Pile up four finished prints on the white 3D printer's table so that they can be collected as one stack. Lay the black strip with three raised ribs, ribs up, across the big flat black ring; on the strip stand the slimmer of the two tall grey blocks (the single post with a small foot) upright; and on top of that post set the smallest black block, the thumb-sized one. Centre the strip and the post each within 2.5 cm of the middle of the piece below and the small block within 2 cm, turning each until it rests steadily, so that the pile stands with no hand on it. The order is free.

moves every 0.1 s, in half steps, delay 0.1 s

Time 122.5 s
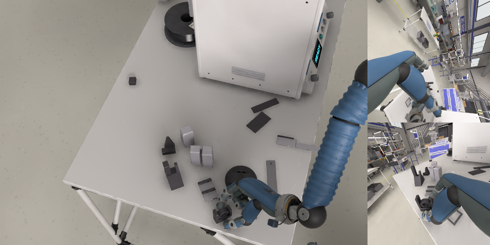C558 R501841368436574480470499595027t527537698i527610700m511570611r481566598e606730420 L530766307469497595588460527154t526517696i537333699m507332700r478331694e599691175

Rm500500504r500499506
R504496502t497498500m500500504
R504484502t497499500m500500503r500500501
R506468502t497500500m500500503r500500501
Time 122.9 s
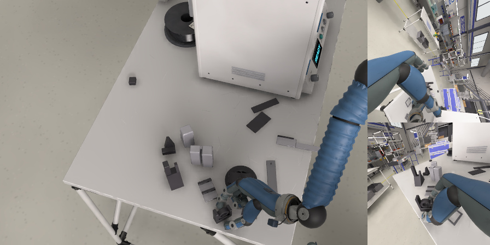C558 R501840368436574480470499595029t526535698i527610700m511570617r481565606e606730420 L530766307469497595588460527154t526517696i537333698m507332700r478331694e599691175

R514444503508496501500t499502500
R529428509516490502500t502505500
R549416518526484504500e510432519
R569420528530480506500
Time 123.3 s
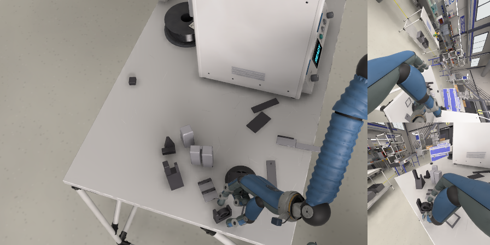C558 R503833368436574482467495594027t525537698i527610700m511570619r481565606e606723422 L530766307469497595588460527154t526517696i537333699m507332700r478331694e599691175

R587442542535478505500
R597470553536478506500
R604490562536478506500
R607498561536478506500
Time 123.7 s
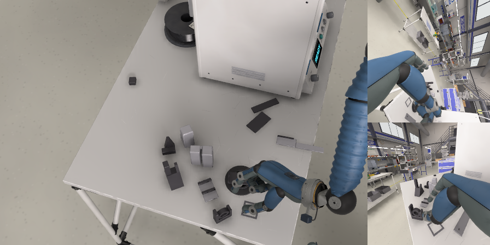C558 R517821375435575488455475586025t526539698i527610700m511570619r481565606e609710427 L530766307470497595588460527154t526517696i537333699m507332700r478331694e599691175

R609498562536478506500
R607498561536480506500e507484514
R608500563536480506500
R606500563537480504500
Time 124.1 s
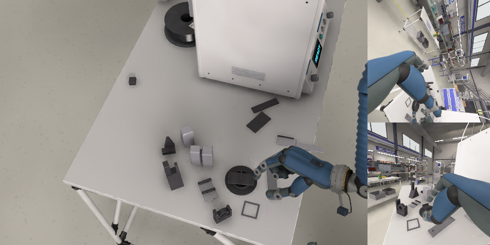C558 R536821387433574495445454570024t526539698i527610700m511570619r481565606e612705430 L530766308470497595588460527154t526517696i537333699m507332700r478331694e599691175

R608500563537480504500
R607500561536480506500
R609500562536480506500
R605500560535480505500
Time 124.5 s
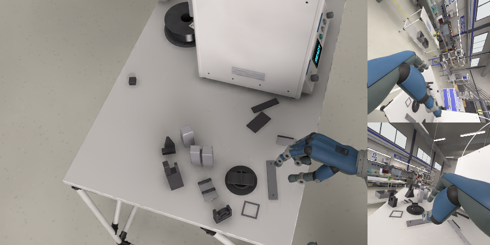C558 R555821398430571502439438549024t526539698i527610700m511570619r481565606e612703430 L530766308469497595588460527154t526517696i537333699m507332700r478331694e599691175

R584500549526486504500
R559502535520490504500
R541502525514494502500e499518508
R537502521513494501500e521528565
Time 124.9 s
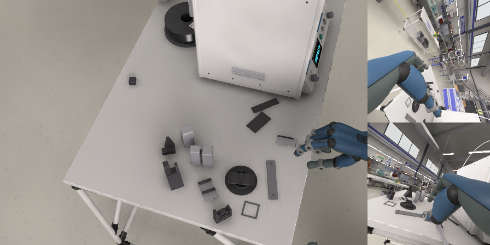C558 R571820407427568506436429530024t526539698i527610700m511570619r481565606e610707428 L530766308469497595588460527154t526517696i537333699m507332700r478331694e599691175

R538500522513496501500e545534622
R541500525512494503500e567548653
R547500528513492505500e583560657
R554504531514490508500e589566646
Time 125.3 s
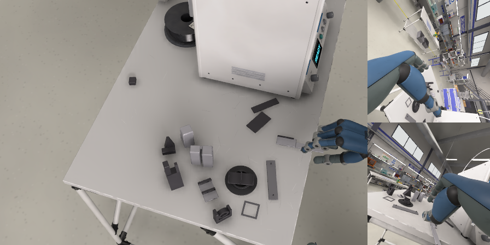C558 R578821412427567511435426520024t526539698i527610700m511570619r481565606e620716451 L530766307470497595588460527154t526517696i537333699m507332700r478331694e599691175

R559506530513490510500e589566627
R554510526510492513500e596578615 Le494502504
R546516519506496517500e608600611
R539520516504502521500e622622604
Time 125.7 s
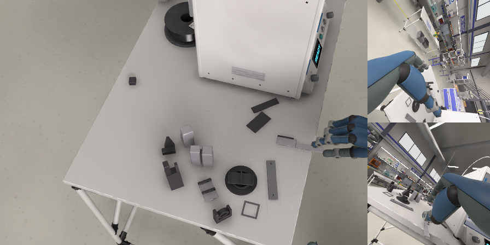C558 R587822416423563514438422511024t526539698i527610700m511570619r481565606e632726467 L530766308470497595588460527154t526517696i537333699m507332700r478331694e600691174

R536522517504504523500e621624584
R537524515503506525500e617624563
R538530513502504527500e610620543
R537532511502506527500e605618528
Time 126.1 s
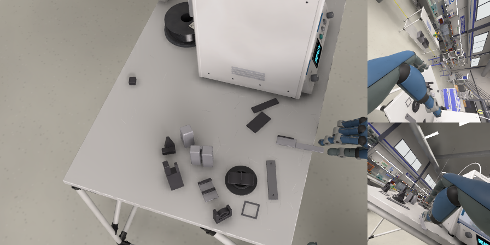C558 R593826419416551520450414509024t526539698i527610700m511570619r481565607e657755484 L530766308470497595588460527154t526517696i537333699m507332700r478331694e600691174

R535534510503506525500e600610515
R533536509505506526500e595604504
R533538509505506526500e592598496
R533544509505504526500e587594488
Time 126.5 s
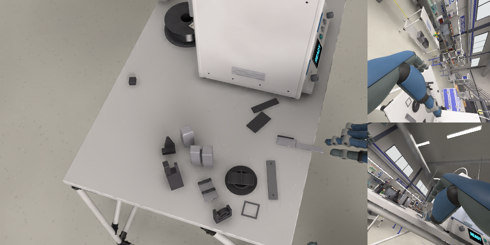C558 R599831421411536527465407509024t526539698i527610700m511570619r481565607e674775485 L530766308469497595588460527154t526517696i537333699m507332700r478331694e599691175

R526554511505502526500e576588479
R517560511506500522500e562576475
R503554510504498517500e547560476
R497538507503496510500e534536486
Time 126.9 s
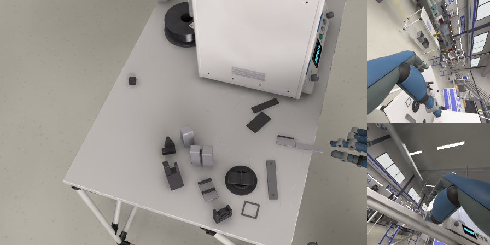C558 R602839423407522530480402507024t526539698i527610700m511570619r481565607e684788482 L530766308469497595588460527154t526517696i537333699m507332700r478331694e599691175

Re519514495
hold
hold
R503498499
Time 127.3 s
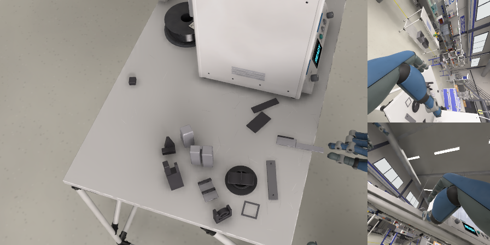C558 R601844424406516529485401505024t526539698i527610700m511570619r481565607e688793479 L530766308469497595588460527154t526517696i537333698m507332700r478331694e599691175

hold
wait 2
R500498500
R500500500
hold
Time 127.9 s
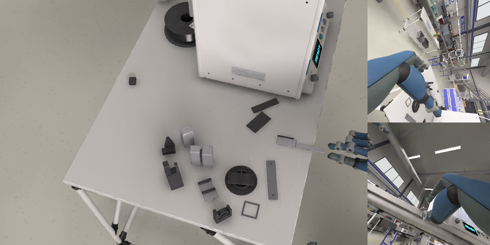C558 R601844424406517529483402505024t526539698i527610700m511570619r481565607e688793480 L530766308469497595588460527154t526517696i537333699m507332700r478331694e599691175

hold
hold
R494498504t500501500i500496500e504500502
R484498508500498500500t500510500i501488500e509498504
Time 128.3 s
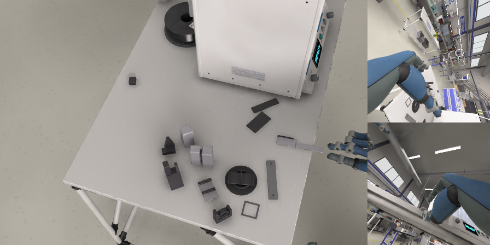C558 R601844424406517529483402505024t526539698i527609700m511570619r481565607e688793479 L530766308469497595588460527154t526517696i537333699m507332700r478331694e599691175

R471500514t500511500i501488500e517498507
R467500517500496500500t500511500i501493500e521500506
R470500516500496500500t500500499i500496499e521500506
R477500514500496500500t500504499i501492498m500500498r500500497e517498507
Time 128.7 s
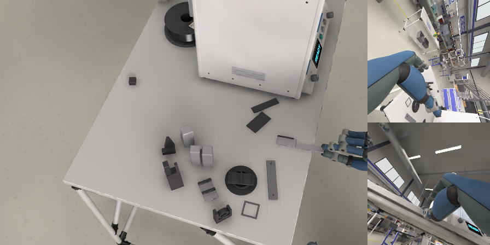C558 R594845426405517527484401505007t527551698i529598700m511570619r481565607e692793480 L530766308469497595588460527154t526517696i537333699m507332700r478331694e599691175

R488500508t500499500i500498500m500500501r500499500
Rt501505500i501495499m500500499r500500498
Rt501510498i501492498m500500495r500500496
Rt500499500i500502500m500500501r500500501
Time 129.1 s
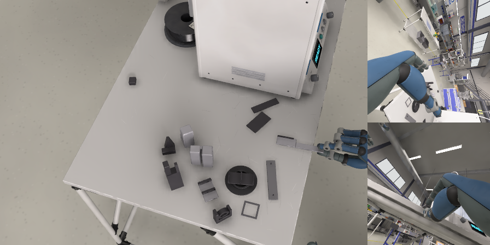C558 R592845427405517526483402505000t527554697i530591699m511570617r481565604e693793481 L530766308469497595588460527154t526517696i537333699m507332700r478331694e599691175

Rt499499501i499506501
Rt499496502m500500504r500500504
Rt500501501i500499501
Rt500505500
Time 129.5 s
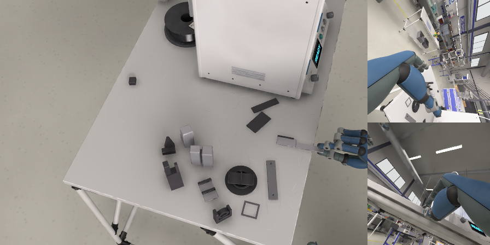C558 R592845427405517526483402505004t526553698i529596700m511570620r481564606e693793481 L530766308469497595588460527154t526517696i537333699m507332700r478331694e599691175

Rt500506500i500496500
Rt500506500i501495500
Rt500505500i501495500
Rt500505500i501495500
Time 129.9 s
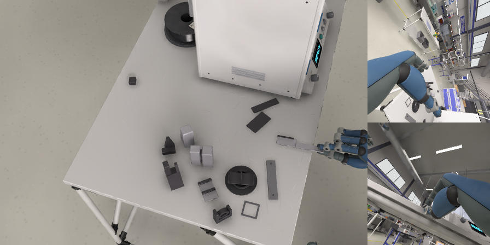C558 R592845427405517526483402505000t527560698i530590700m511570620r481565607e693793481 L530766308469497595588460527154t526517696i537333699m507332700r478331694e599691175

Rt500502500i501495500
Rt501510496i502490496m500500498r500500498
Rt502521492i503479491m500499495r500500495
Rt504531488i505471487m500499495
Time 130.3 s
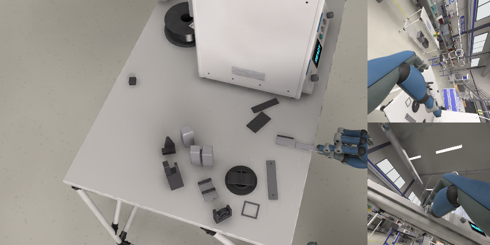C558 R592845427405517526483402505000t527562697i531587700m511570618r481565605e693793481 L530766308469497595588460527154t526517696i537333699m507332700r478331694e599691175

Rt503529489i505472488m500499495r500500495
Rm500500495r500500495
Rm500500495
Rt504527489i498472487m500500495r500501496
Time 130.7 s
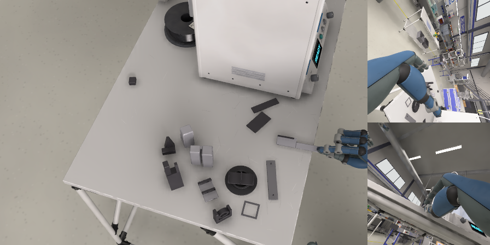C558 R592845427405517526484401505000t527564697i539586700m511569611r482565598e693793481 L530766308469497595588460527154t526517696i537333699m507332700r478331694e599691175

Rm500500495r500501496
R504500502501500498500
Rt509524491i503475490m500500495r500501496
Rt510520493i503480492m500501496r500501496
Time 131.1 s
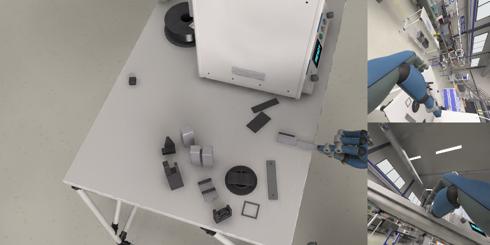C558 R592845427405517526484401505000t523564697i531587699m511569606r481566594e693793481 L530766308469497595588460527154t526517696i537333699m507332700r478331694e599691175

Rt509517494i501483493r500502497
R502498501t508514495i500484494m500502498r500502498
Rt509513496i501486495m500502498r500502499
Rt509513496i502488496
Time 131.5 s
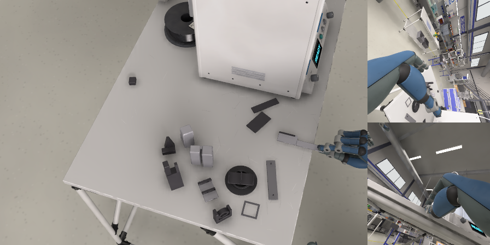C558 R592845427405517526483401504000t524563697i531587699m511571602r481568590e693793481 L530766308469497595588460527154t526517696i537333699m507332700r478331694e599691175

Rt508512496i501489496
Rt508512497
R502496501t508511497i501490497
R502490501i501491497e507498503
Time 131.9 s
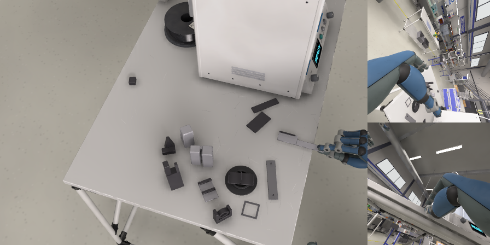C558 R592845427405517526483402504000t526561697i530587699m511572601r481569590e693793481 L530766308469497595588460527154t526517696i537333699m507332700r478331694e599691175

R502482501e516498504
R503476499e520494508
R503470499e520492510
R504462502t504512496e516486513
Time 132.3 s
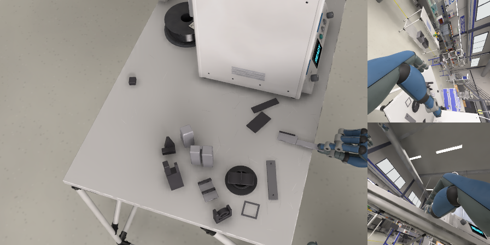C558 R592842427405518526483402505000t528561698i530587700m511572601r481569590e696792482 L530766308469497595588460527154t526517696i537333699m507332700r478331694e599691175

R504456502
R504458502i501491497
R502468501
R503482499
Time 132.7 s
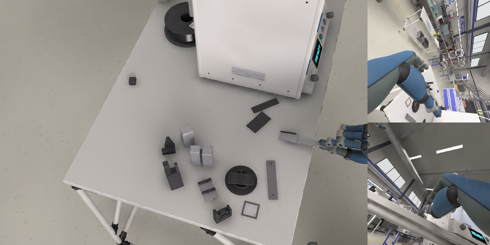C558 R593835427405519526482402505000t528562697i530588700m511572601r481569590e699788485 L530766308469497595588460527154t526517696i537333699m507332700r478331694e599692175

R502490501t503510497
hold
hold
hold
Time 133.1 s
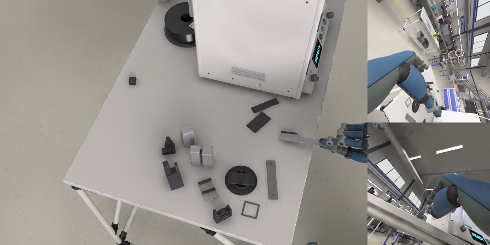C558 R592834427405518526483402505000t528562697i530588700m511572601r481569590e699788485 L530766308469497595588460527154t526517696i537333699m507332700r478331694e599691175

R503486499
R503472499
R497454501
R494444504
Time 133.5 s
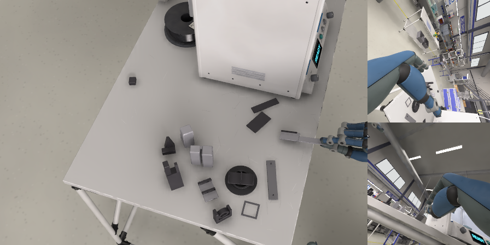C558 R592831427405518526483402505000t528562697i530588700m511572601r481569590e699787486 L530766308469497595588460527154t526517696i537333699m507332700r478331694e599691175

R485438505e506470517
R477434508500500500500e506468517
R460430514498500499500
R447422519499500497500
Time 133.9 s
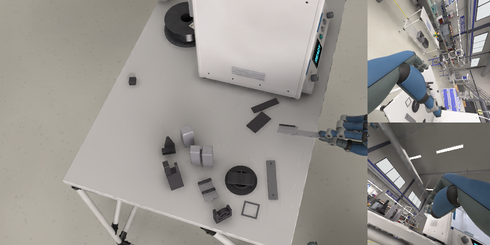C558 R588818429406519526481402505000t528562697i530588700m511572601r481569590e700780490 L530766308469497595588460527154t526517696i537333699m507332700r478331694e599691175

R430420523499502497500
R420420526499502497500
R411432528497502497500e474468511
R404446534498502495500
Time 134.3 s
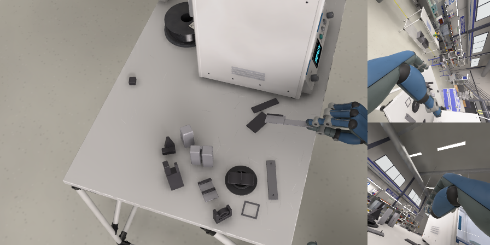C558 R573805433407523528478403507000t528562697i530588700m511572601r481569590e697772493 L530766308469497595588460527154t526517696i537333699m507332700r478331694e599691175

R397466536498502495500
R394480537500502496500
R390490537500502496500e446496489
R390492537498502495500t502509497
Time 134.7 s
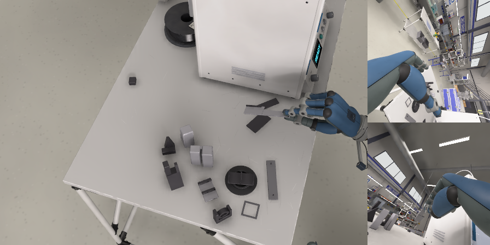C558 R556801439408526529475403508000t528562697i530588700m511572601r481569590e691769494 L530766308469497595587460527154t526517696i537333699m507332700r478331694e599691175

R392494538498502495500
R392494536498502495500
R392494538498502495500e437498479
R390494537499502493500e436500476
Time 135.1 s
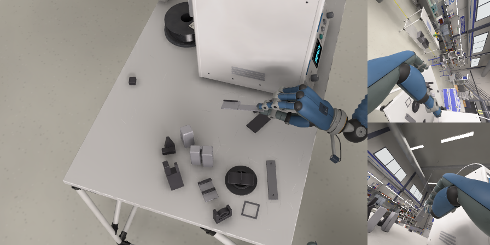C558 R535801446409529529473404509000t528562697i530588700m511572601r481569590e681768491 L530766308469497595587460527154t526517696i537333699m507332700r478331694e599691174

R392496538499504493500e435500474
R392496538499504493500e430498470
R392496538497504492500e429496467
R392494538e428496464
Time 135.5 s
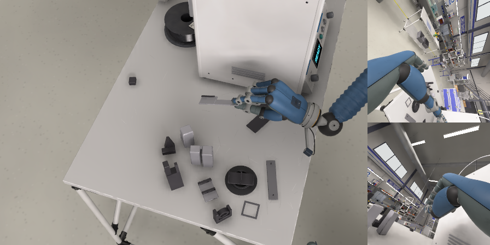C558 R512801454411533531468406511000t528562697i530588700m511572601r481569590e667767486 L530766308469497595587460527154t526517696i537333699m507332700r478331694e599691174

R392492538498502495500e425496461
R392494538499502493500e423498456
R392494538499504493500e422496449
R392496538497504492500e418496443
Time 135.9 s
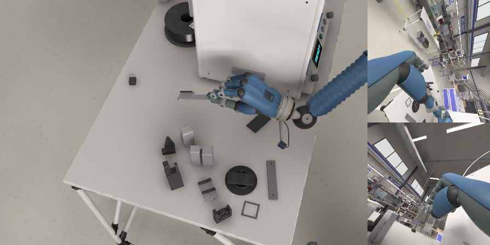C558 R493801460412537531466407512000t528562697i530588700m511572601r481569590e658766481 L530766308469497595587460527154t526517696i537333699m507332700r478331694e600692174

R394494537496504494500e416498436
R401494535498504495500e418498432
R414494530500504496500e426500431
R429494525500504496500
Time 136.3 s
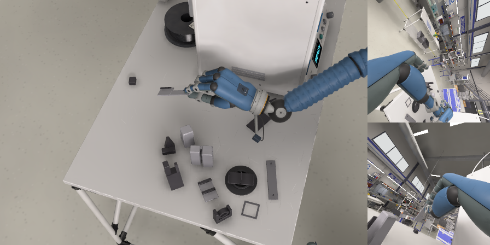C558 R471801467414540532462409514000t528562697i530588700m511572601r481569590e642765469 L530766308469497595587460527154t526517696i537333699m507332700r478331694e600691174

R451496519
R469494513499502497500
R486494507t502509498i502489497
hold
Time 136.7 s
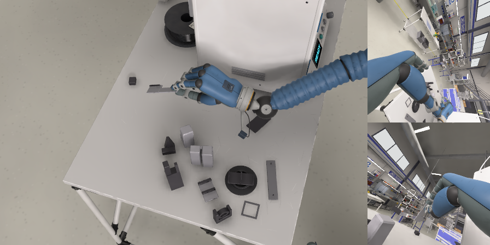C558 R463801470415543532460410515000t527562697i530588700m511572601r481569590e636764463 L530766308469497595588460527154t526517696i537333699m507332700r478331694e600691174

hold
hold
R504498502
hold
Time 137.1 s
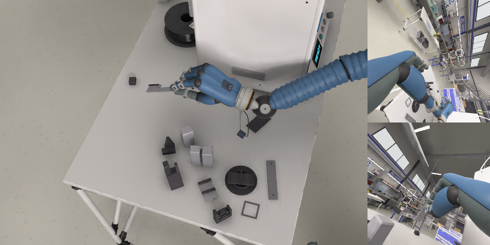C558 R463801470416543532460410515000t527562698i531587700m511572601r481569590e635764463 L530766308469497595588460527154t526517696i537333699m507332700r478331694e600692174

hold
L504500502
Re489512485 L504502502e488502513
L504506502e488506513
L504510500e491510511
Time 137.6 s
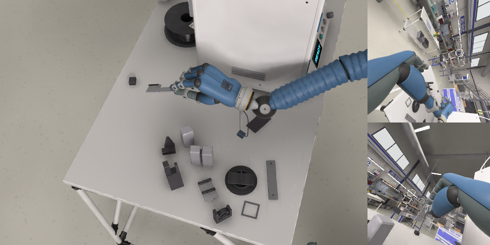C558 R463801470416543533460410515000t527562698i531587700m511572601r481569590e635764463 L530766308469497595588460527154t526517696i537333699m507332700r478331694e600692174

R504494500 L504512500e489516511
Re489514491 L504514500e490518509
Re490516492 L504516502e489522511
Re490518494 L504522502e489524511
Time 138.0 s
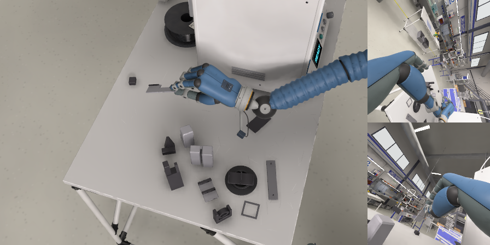C558 R463801470416543533460410515000t527562698i531587700m511572601r481569590e636767465 L530770308469497595588460527154t526517696i537333699m507332700r478331694e600695174

Re491520494 L504524502e489528511
R504494502e491520494 L504526502e490530509
R504494502e491522496 L504528500e490532509
Re491522496 L504532500e490534509
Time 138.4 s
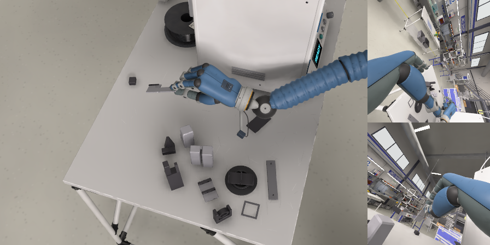C558 R463801470416543533460410515000t527562698i531587700m511572601r481569590e637769466 L530775308469497595588460527154t526517696i537333699m507332700r478331694e600701174

Re491524496 L503534499e489536511
Re493526497 L502536501e489538511
Re492526499 L502538501e489540511
Re492528499 L504540502e491542511
